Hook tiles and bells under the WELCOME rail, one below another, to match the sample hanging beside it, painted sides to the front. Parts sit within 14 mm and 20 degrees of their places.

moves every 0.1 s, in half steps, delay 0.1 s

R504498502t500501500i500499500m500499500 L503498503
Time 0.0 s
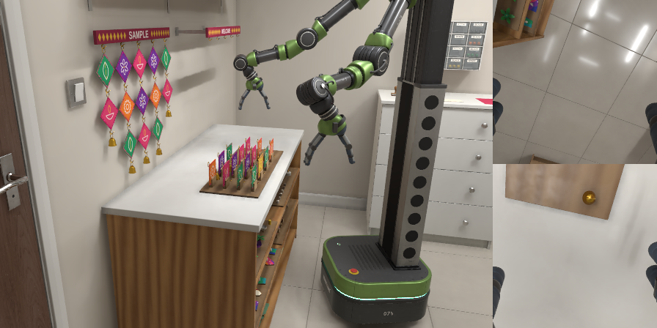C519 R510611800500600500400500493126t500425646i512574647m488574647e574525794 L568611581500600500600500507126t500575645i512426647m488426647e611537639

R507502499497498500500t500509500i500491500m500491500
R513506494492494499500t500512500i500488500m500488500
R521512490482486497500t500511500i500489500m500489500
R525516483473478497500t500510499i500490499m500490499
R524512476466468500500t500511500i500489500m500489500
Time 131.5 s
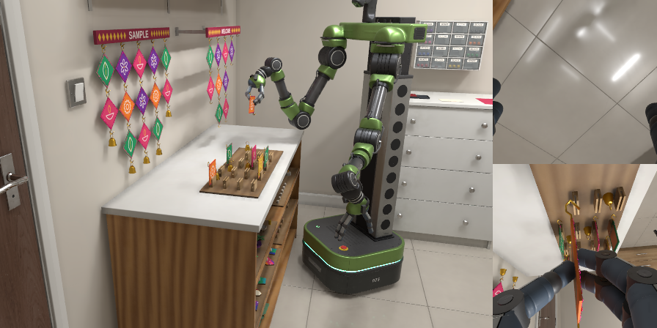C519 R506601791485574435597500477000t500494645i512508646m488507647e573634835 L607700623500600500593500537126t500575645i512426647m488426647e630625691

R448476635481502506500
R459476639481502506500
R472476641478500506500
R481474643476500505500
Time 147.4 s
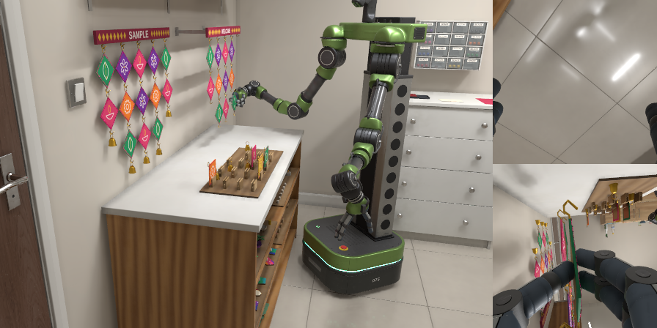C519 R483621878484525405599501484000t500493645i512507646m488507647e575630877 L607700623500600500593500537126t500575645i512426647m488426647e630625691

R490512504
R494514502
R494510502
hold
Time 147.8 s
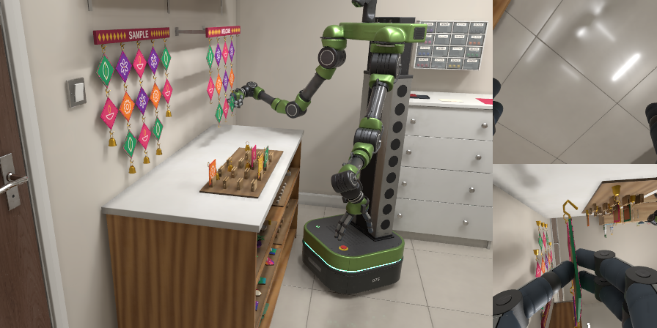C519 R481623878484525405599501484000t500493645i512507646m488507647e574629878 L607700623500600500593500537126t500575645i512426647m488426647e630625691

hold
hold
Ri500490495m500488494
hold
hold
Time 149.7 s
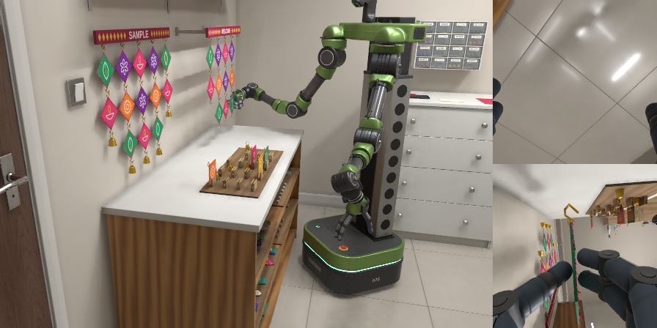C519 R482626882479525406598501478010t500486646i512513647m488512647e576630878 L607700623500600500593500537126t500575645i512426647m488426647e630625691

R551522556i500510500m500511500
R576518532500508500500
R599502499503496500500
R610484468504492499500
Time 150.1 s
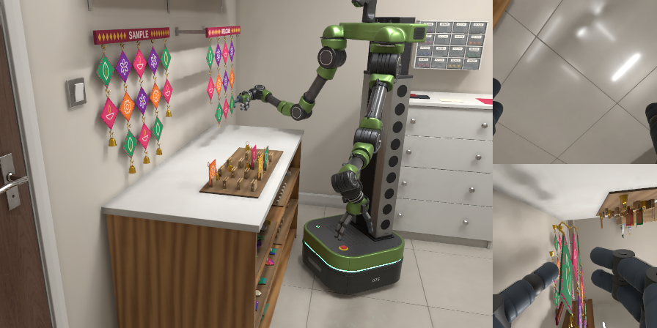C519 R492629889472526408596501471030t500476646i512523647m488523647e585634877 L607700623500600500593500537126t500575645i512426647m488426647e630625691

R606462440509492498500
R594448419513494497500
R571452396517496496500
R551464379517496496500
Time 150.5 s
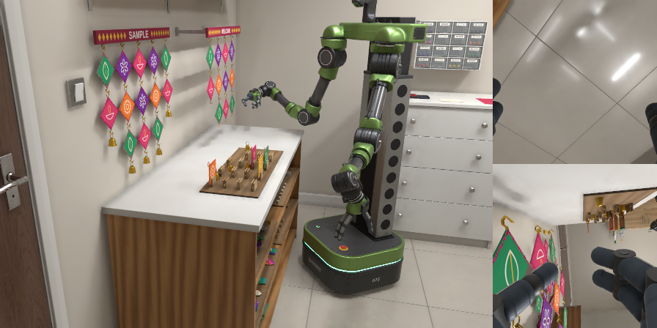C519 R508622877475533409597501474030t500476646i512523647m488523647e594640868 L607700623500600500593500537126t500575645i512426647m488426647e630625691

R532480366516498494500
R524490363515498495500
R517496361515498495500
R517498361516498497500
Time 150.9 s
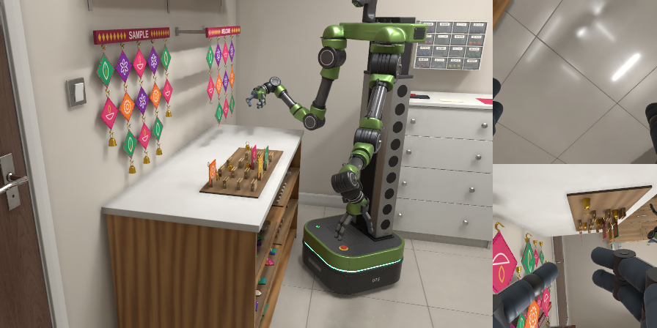C519 R512620854477542412597500475030t500476646i512523647m488523647e601643857 L607700623500600500593500537126t500575645i512426647m488426647e630625691

R515498362516500497500
R515500362516500497500
R515500362516500497500
R515500362516500497500
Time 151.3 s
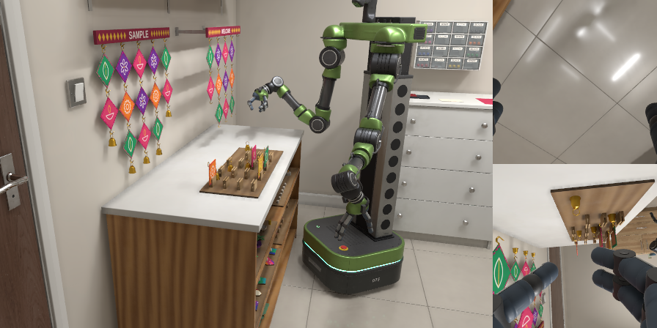C519 R514621831479551417597501476030t500476646i512523647m488523647e607645849 L607700623500600500593500537126t500575645i512426647m488426647e630625691

R515498362515500495500
R515498362515500495500
R515498362516498497500
R515500362516498497500
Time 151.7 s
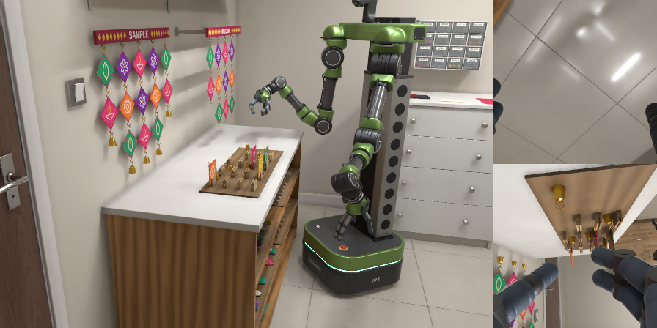C519 R517621807480559422597500476030t500476646i512523647m488523647e610645846 L607700623500600500593500537126t500575645i512426647m488426647e630625691

R515498362516500497500
R514498361515500495500
R514498361516500497500
R514500361516500497500
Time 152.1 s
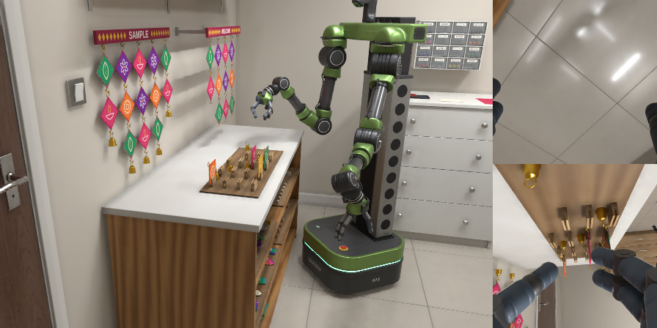C519 R519621784482567428597500476030t500476646i512523647m488523647e604644841 L607700623500600500593500537126t500575645i512426647m488426647e630625691

R515500362516500497500
R515500362515500495500
R515498362515500495500
R515498362516500497500
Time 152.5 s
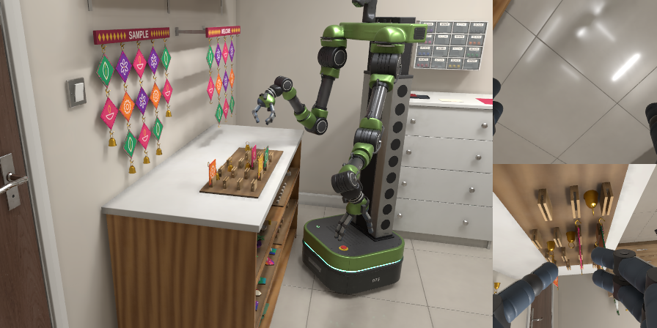C519 R521622761484574434597500476030t500476646i512523647m488523647e596642830 L607700623500600500593500537126t500575645i512426647m488426647e630625691

R515498362517498496500
R515498362517498496500
R514498361515500495500
R515502365515500495500
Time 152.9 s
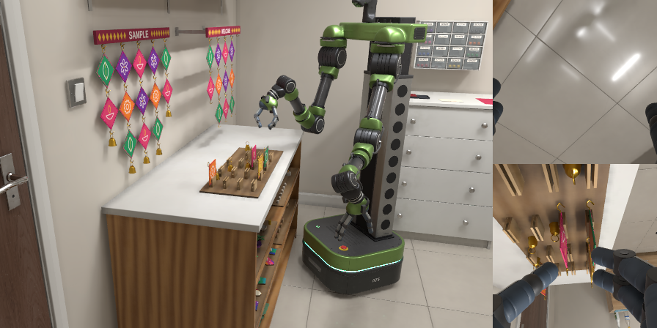C519 R523622737486580442597500477030t500476646i512523647m488523647e589636814 L607700623500600500593500537126t500575645i512426647m488426647e630625691

R513516380516500497500
R512534404516500497500
R509546440513500497500
R505544469
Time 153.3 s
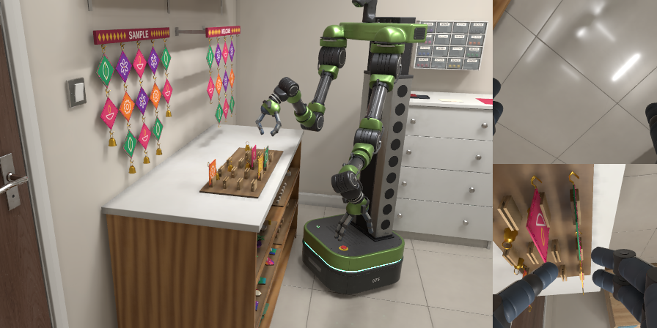C519 R525627720488586450597500477030t500476646i512523647m488523647e587630802 L607700623500600500593500537126t500575645i512426647m488426647e630625691

R501530492504500499500
hold
hold
hold
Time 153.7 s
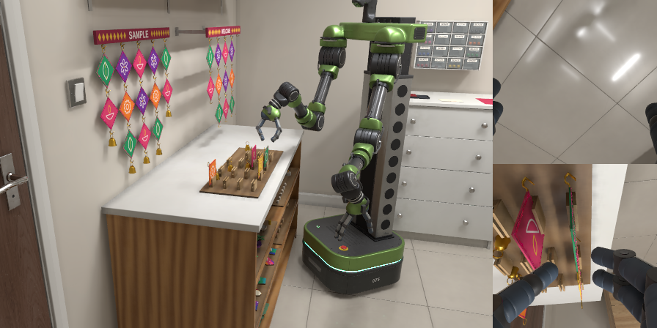C519 R525631718488587452597500477030t500476646i512523647m488523647e588630802 L607700623500600500593500537126t500575645i512426647m488426647e630625691

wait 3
R501498504
hold
hold
R501510504t500505500i500495500m500494500
R501524504
R501540504t500505500i500495500
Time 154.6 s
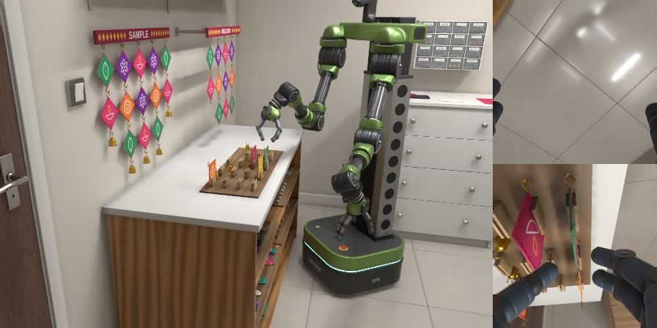C519 R525632718488587452597500477026t500478646i512521647m488521647e588630803 L607700623500600500593500537126t500575645i512426647m488426647e630625691

R500550503t500505500i500495500m500494500
R500556503t500505500i500495500m500494500
R500556503t500505500i500495500m500494500
R501552504t500505500i500495500m500494500
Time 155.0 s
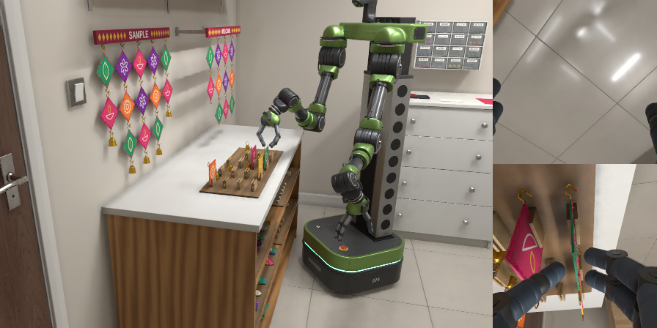C519 R525640719488587452597500477014t500484646i512515647m488514647e590632806 L607700623500600500593500537126t500575645i512426647m488426647e630625691

R503542503t500505500i500495500m500494500
R503526503t500505500i500495500m500494500
Rt500505500i500495500m500494500
Rt500505500i500495500
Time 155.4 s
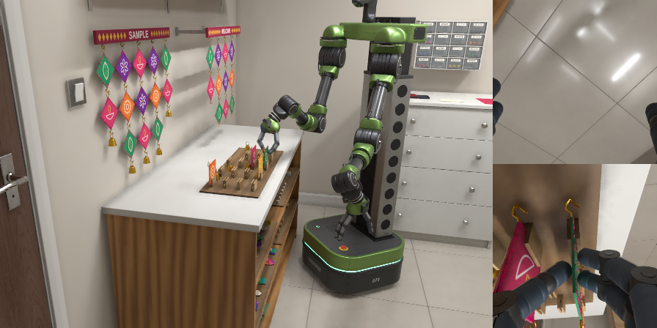C519 R525647719488587452597500476002t500490646i512510647m488508647e592634808 L607700623500600500593500537126t500575645i512426647m488426647e630625691

Rt500501500i500497500m500498499
Rt500505497i500497498m500494497
R500496503t500510494i500494496m500491495
R500484503t500513493i500491495m500489494
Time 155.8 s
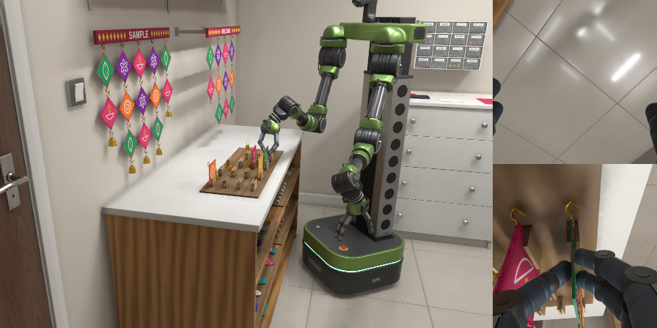C519 R525647719488587452597500477000t500491645i512507646m488506647e592634808 L607700623500600500593500537126t500575645i512426647m488426647e630625691

R500464503m500489495
R501434502
R501410502t500511495i500492497
R501386502
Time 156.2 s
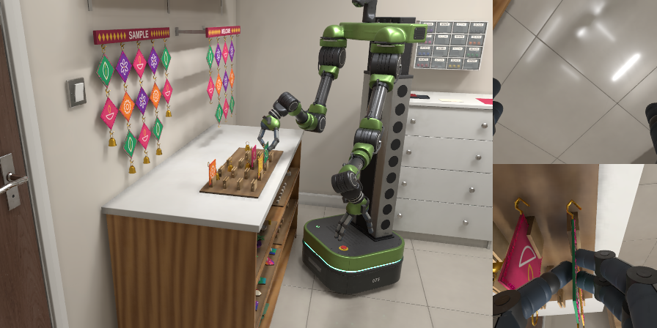C519 R525639719488587452597500476000t500492645i512507646m488506647e590632805 L607700623500600500593500537126t500575645i512426647m488426647e630625691

R500370503
R498362510
R494362521
R485380550496500501500
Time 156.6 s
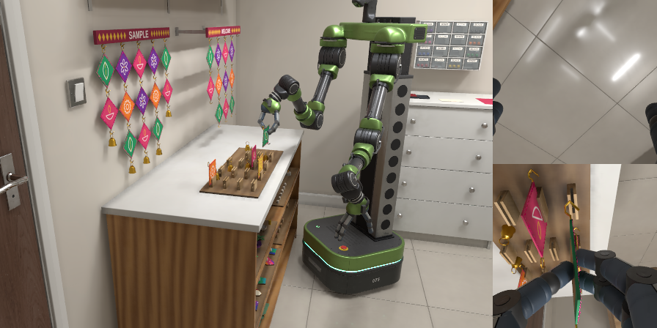C519 R524617720488587451597500477000t500492645i512508646m488506647e584625797 L607700623500600500593500537126t500575645i512426647m488426647e630625691

R474402580491500502500
R464428608487500503500
R457446625487500503500
R454456630487500503500
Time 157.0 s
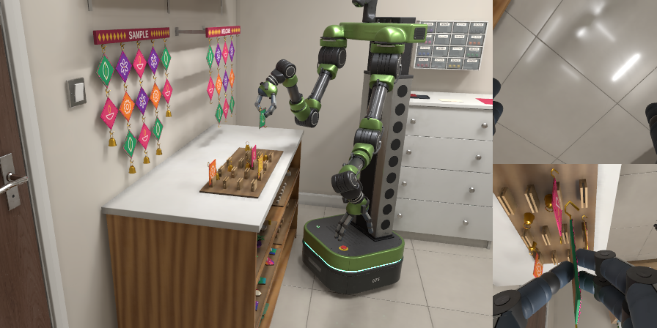C519 R519603735487583446597500476000t500492645i512508646m488506647e578624801 L607700623500600500593500537126t500575645i512426647m488426647e630625691

R454460630487498503500
R454462630487500503500
R455460632487500503500
R455460632489500502500
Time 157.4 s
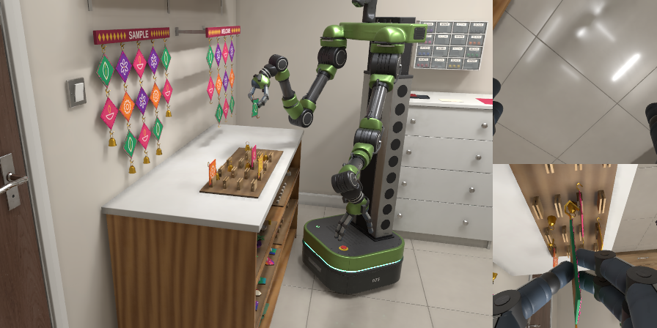C519 R511596756485579440597500477000t500492645i512508646m488506647e571627812 L607700623500600500593500537126t500575645i512426647m488426647e630625691

R455460632489500502500
R455462632487500503500
R457462630487500503500
R458462632487500503500
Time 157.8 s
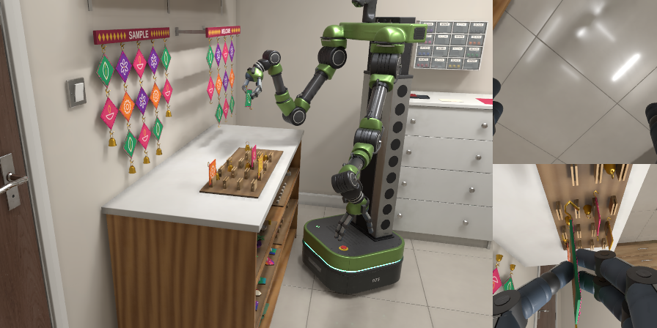C519 R504590777484574435597500477000t500492645i512508646m488506647e564626824 L607700623500600500593500537126t500575645i512426647m488426647e630625691

R462458633487500503500
R468458634487500503500
R475458636487500503500
R482458635487500503500
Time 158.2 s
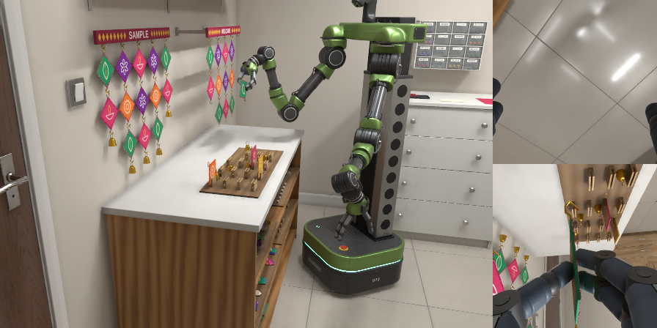C519 R498583799483569429597500477000t500492645i512508646m488506647e557624839 L607700623500600500593500537126t500575645i512426647m488426647e630625691

R489456637484500503500
R497456637484500503500
R504456636484500503500
R512454636484500503500
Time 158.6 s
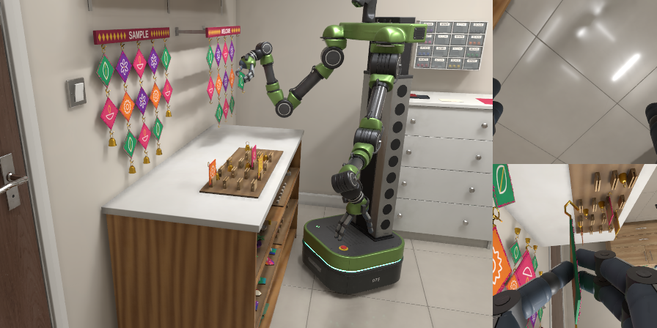C519 R496576821482562424597500477000t500492645i512508646m488506647e554621856 L607700623500600500593500537126t500575645i512426647m488426647e630625691

R519456635484500503500
R524454635485500505500
R526456634485500505500
R527454632485500505500
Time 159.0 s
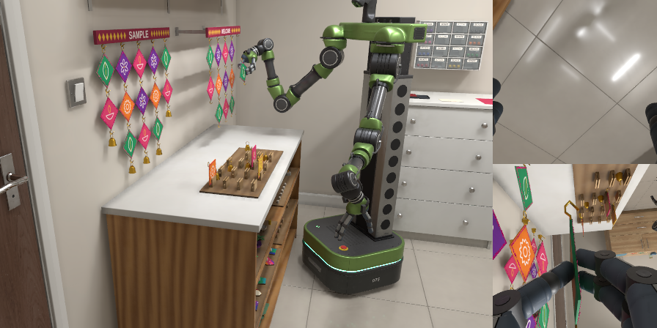C519 R499568844480555419597500477000t500492645i512508646m488506647e556618873 L607700623500600500593500537126t500575645i512426647m488426647e630625691

R527456632484500503500
R527456632484500503500
R529454634484498503500
R527454632484498503500i500491496
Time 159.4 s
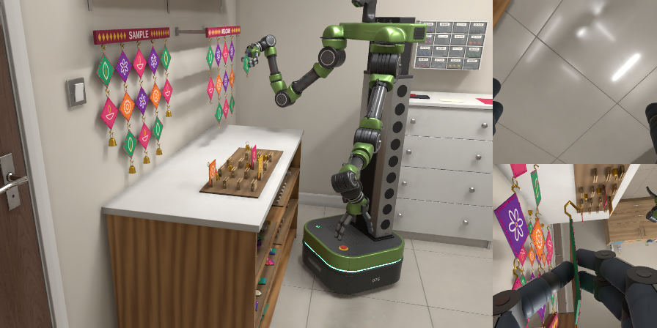C519 R504561866480547414597500477000t500492645i512508646m488506647e560613889 L607700623500600500593500537126t500575645i512426647m488426647e630625691

R529454631485500505500
R527454632485500505500
R523456631484500503500
R505456625483500504500
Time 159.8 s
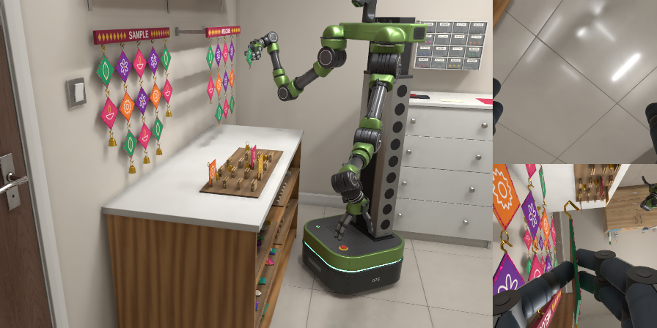C519 R508553888479539410597500477000t500492645i512507646m488506647e565606903 L607700623500600500593500537126t500575645i512426647m488426647e630625691

R482460616483500504500
R454468593484500503500
R436478569487500503500
R433486542490502504500
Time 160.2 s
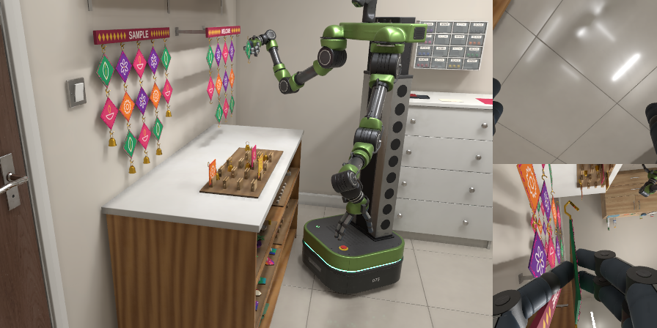C519 R502547905479529407598500478000t500492645i512507646m488506647e565597910 L607699623500600500593500537126t500575645i512426647m488426647e630625691

R443492523493502504500
R465494509496502501500
R484496503
hold
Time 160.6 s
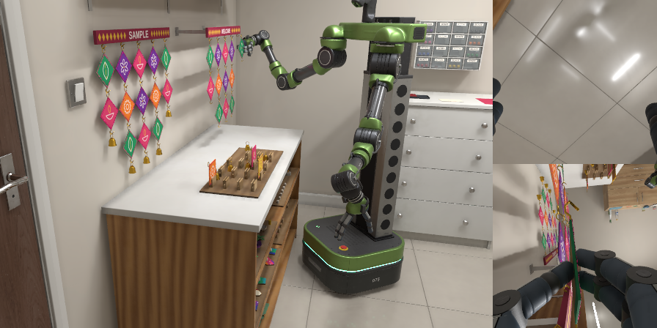C519 R494546908478526406597500477000t500492645i512507646m488506647e562593911 L607699623500600500593500537126t500575645i512426647m488426647e630625691

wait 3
R503498497
R505498496
R506498495
hold
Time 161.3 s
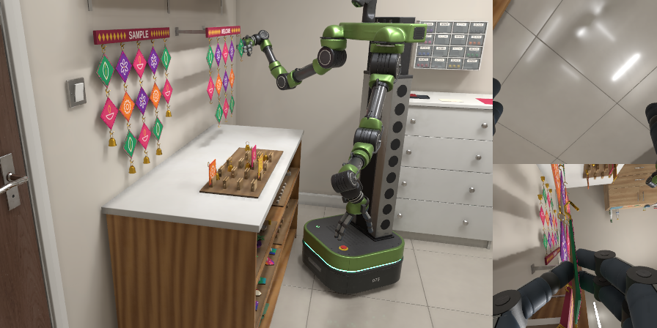C519 R494546908478526406597500477000t500492645i512507646m488506647e562593910 L607699623500600500593500537126t500575645i512426647m488426647e630625691

hold
hold
R496498501500498506500
R490496504501498510500
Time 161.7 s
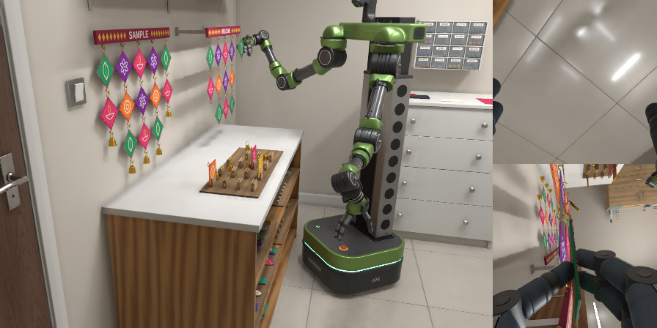C519 R494546907478526406597500477000t500492645i512507646m488506647e562594910 L607699623500600500593500537126t500575645i512426647m488426647e630625691

R481498506
R477500507
R480504504
R487508503
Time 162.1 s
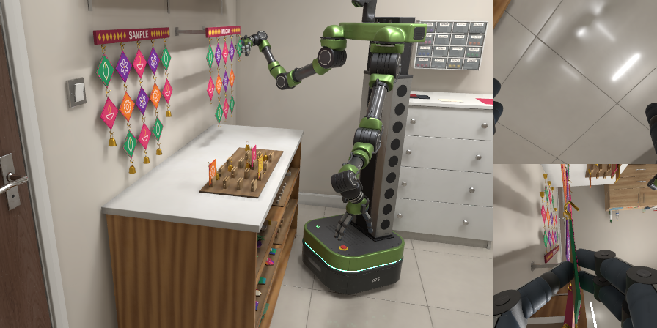C519 R490547908478525406598504478000t500492645i512507646m488506647e561592910 L607699623500600500593500537126t500575645i512426647m488426647e630625691

R491512502
R494512502
R496508501
hold
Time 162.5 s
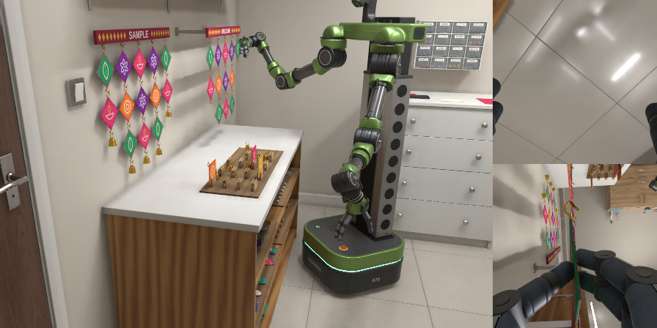C519 R489549909478525406597504478000t500492645i512507646m488506647e561593909 L607699623500600500593500537126t500575645i512426647m488426647e630625691

R502500499
hold
Rt500510496i500490496m500489495
hold
Rt500505498i500495498m500494498
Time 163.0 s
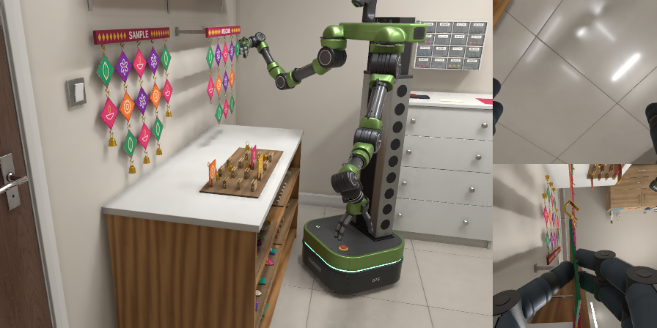C519 R489549909478525406597504478000t500492645i512507646m488506647e561593909 L607699623500600500593500537126t500575645i512426647m488426647e630625691

R503500500t500501500i500501500m500501500
Rt500499500i500502500m500502500
Rt500498500i500503500m500503500
R505502506t500496500i500503500m500503500
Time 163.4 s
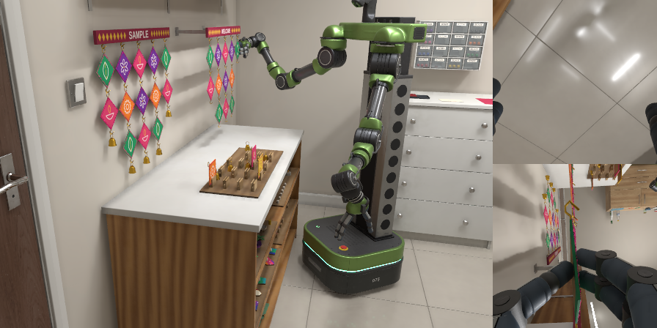C519 R489549909478525406597504478001t500491645i512509646m488508647e561593909 L607700623500600500593500537126t500575645i512426647m488426647e630625691

R507508520t500491500i500508500m500509500
R514514541t500487500i500512500m500514500
R520520562t500489500i500511500
R542522564
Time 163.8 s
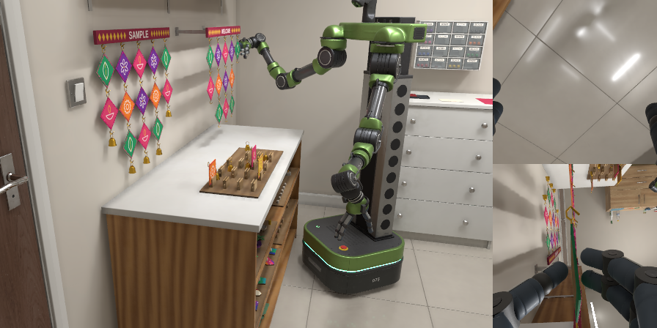C519 R489551913478525406597504478020t500481645i512518646m488518647e563592911 L607700623500600500593500537126t500575645i512426647m488426647e630625691

R571520545
R597522511503500500500
R614524475504500499500
R612532443509498498500
